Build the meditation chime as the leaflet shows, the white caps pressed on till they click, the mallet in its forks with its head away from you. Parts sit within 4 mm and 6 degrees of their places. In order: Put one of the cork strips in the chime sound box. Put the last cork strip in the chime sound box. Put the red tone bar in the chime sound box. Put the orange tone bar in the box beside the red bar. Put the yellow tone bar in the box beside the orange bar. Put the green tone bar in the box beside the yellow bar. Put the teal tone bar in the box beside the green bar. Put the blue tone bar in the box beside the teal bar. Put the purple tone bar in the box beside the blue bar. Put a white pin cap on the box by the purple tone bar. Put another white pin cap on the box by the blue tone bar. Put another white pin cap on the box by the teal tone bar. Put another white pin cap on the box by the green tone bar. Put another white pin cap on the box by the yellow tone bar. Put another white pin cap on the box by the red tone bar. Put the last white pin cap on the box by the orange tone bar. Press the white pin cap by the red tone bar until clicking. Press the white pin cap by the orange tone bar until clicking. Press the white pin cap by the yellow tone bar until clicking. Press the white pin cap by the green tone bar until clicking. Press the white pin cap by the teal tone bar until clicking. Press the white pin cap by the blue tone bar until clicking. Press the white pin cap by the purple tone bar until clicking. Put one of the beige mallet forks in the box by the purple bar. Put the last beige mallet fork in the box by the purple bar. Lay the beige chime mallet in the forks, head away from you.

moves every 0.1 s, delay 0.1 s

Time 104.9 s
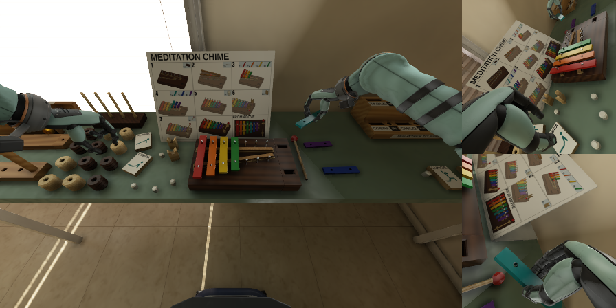C550 R565587360500600501441500581019t512521605i518553606m504554605e612554277 L425574318500600500442500418017t512481605i512440606m505463562e370531238 E500534

R470496475500482501500
R468496477499482500500
R467496479499482500500e491500509
R466496481500482501500
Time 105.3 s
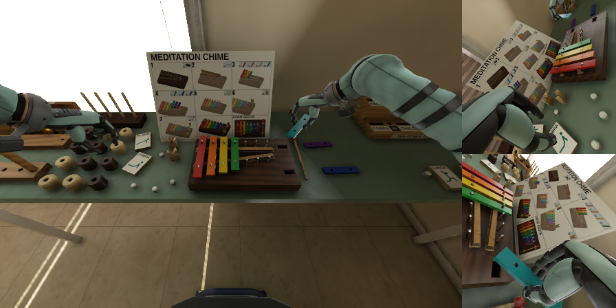C550 R551586350501600500421500562019t512521605i518553606m504554605e611554278 L425574318500600500442500418017t512481605i512440606m505463562e370531238 E500534

R465496483500482501500
R465495485500482500500
R464495487500482500500
R464495488499482500500
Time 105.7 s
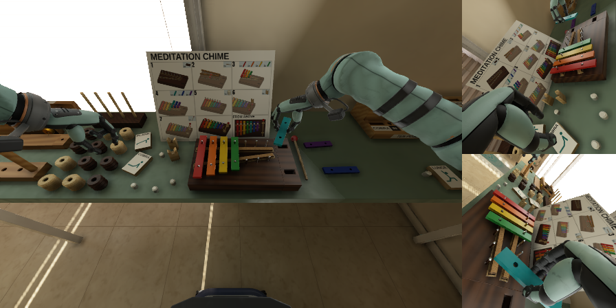C550 R535585343500600501407500537019t512521605i518553606m504554605e604556284 L425574318500600500442500418017t512481605i512440606m505463562e370531238 E500534

R463496488499482500500
R463498488500483500500
R464505489500484501500
R468512490500486501500
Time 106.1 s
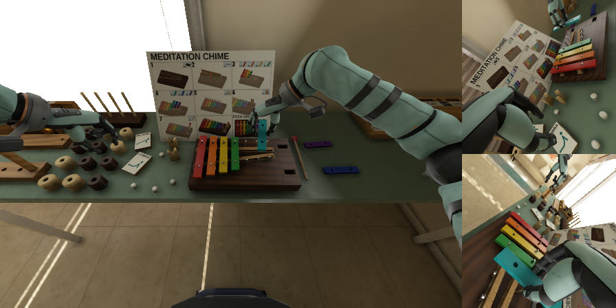C550 R519584338501600500401501511019t512521605i518553606m504554605e593557291 L425574318500600500442500418017t512481605i512440606m505463562e370531238 E500534

R480519493
R494521497501498500500
R501513498
R502503499
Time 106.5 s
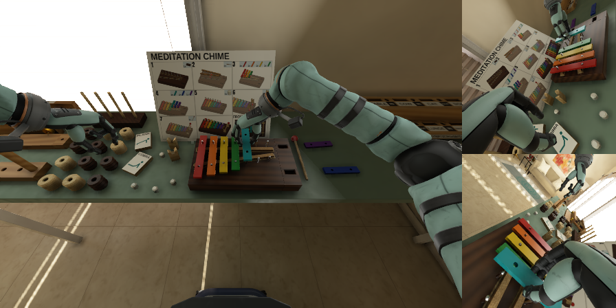C550 R511593336500600500400500501019t512521605i518553606m504554605e589562292 L425574317500600500442500418017t512481605i512440606m505463562e370531238 E500534

hold
hold
hold
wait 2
R502498499
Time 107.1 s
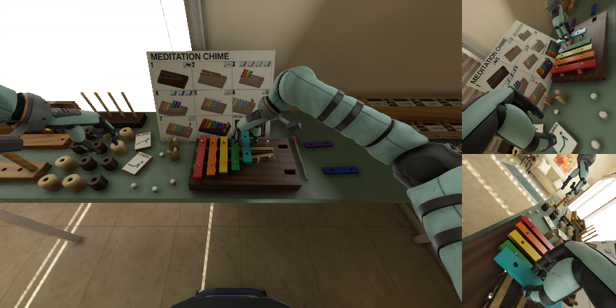C550 R511593336500600500400500501019t512521605i518553606m504554605e589563292 L425574318500600500442500418017t512481605i512440606m505463562e370531238 E500534

hold
hold
hold
R501500499499500500500t501513497i500491497
R501501498497501501500
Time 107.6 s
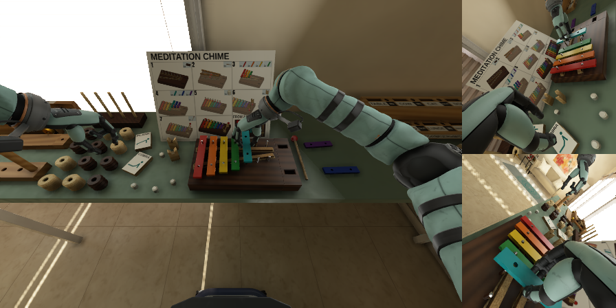C550 R512594336500600500400500501019t512521605i518553606m504554605e589563292 L425574318500600500442500418017t512481605i512440606m505463562e370531238 E500534

R501502498
R502503499499501500500
R501504499
R501504499
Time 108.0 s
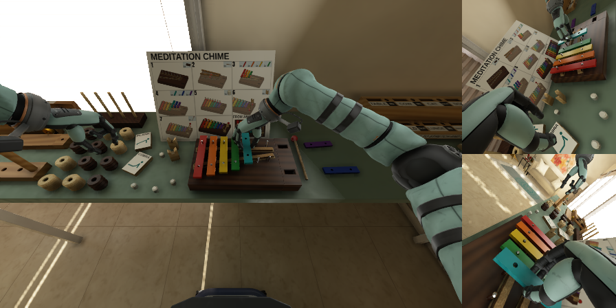C550 R512596336500600497400500503019t512521605i518553606m504554605e589564292 L425574318500600500442500418017t512481605i512440606m505463562e370531238 E500534

R501503499
R500503498
R500504498
R501504499
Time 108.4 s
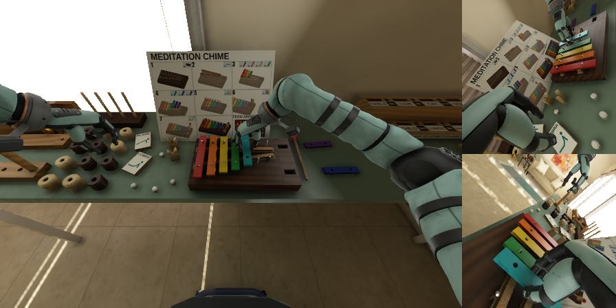C550 R512598336500600497400500503019t512521605i518553606m504554605e589565291 L425574318500600500442500418017t512481605i512440606m505463562e370531238 E500534

R501503499
R501503499
R501503499
hold
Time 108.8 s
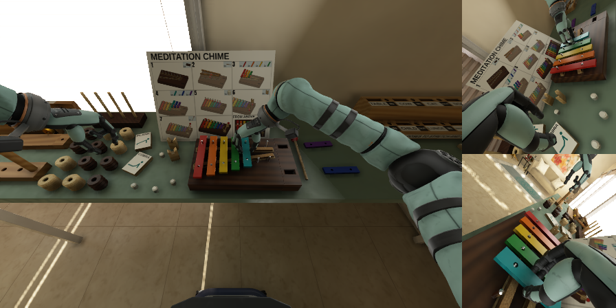C550 R512600336500600497400500503019t512521605i518553606m504554605e589566291 L425574318500600500442500418017t512481605i512440606m505463562e370531238 E500534

hold
Rt501510498i499493498m500497499
Rt500503500i500498500m500499500
R501500499t500499500i500501500m500501500
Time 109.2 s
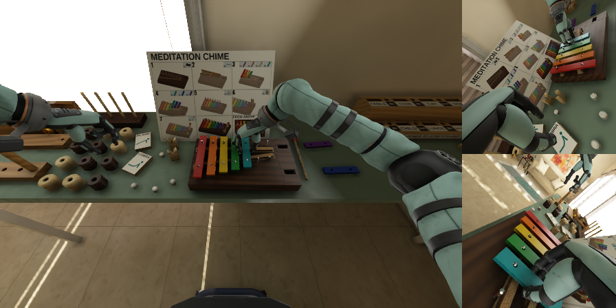C550 R512600336499600497400500503020t512520605i518553606m504553605e589567291 L425574318500600500442500418017t512481605i512440606m505463562e370531238 E500534

R502500499t500499500i500501500m500502500
R503499499t500499499i500502499m500503500
R503498499t500498499i500502499m500503500
R502496499t500495499i500507499m500506500
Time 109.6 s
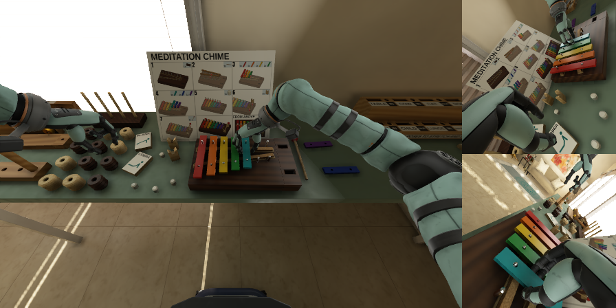C550 R512600336500600497400500503024t512519605i518556606m504556605e590567291 L425574318500600500442500418017t512481605i512440606m505463562e370531238 E500534

R501492499i500510500m500509500
R501487498t501497500i500508500m500507500
R501483498i500503500m500503500
R502476499500502500500t501500500
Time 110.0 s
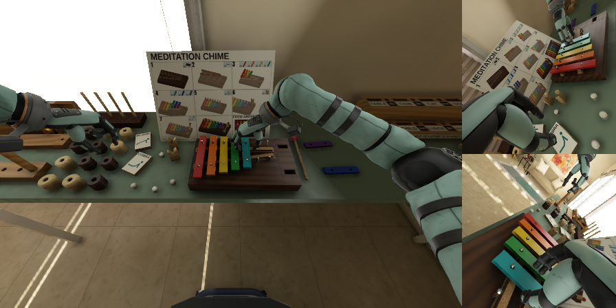C550 R513596336500600497400500502037t512515604i518565605m504564605e590564291 L425574318500600500442500418017t512481605i512440606m505463562e370531238 E500534

R505470499500505500500
R515474497500510500500
R525482496500515500500
R532492495500518500500
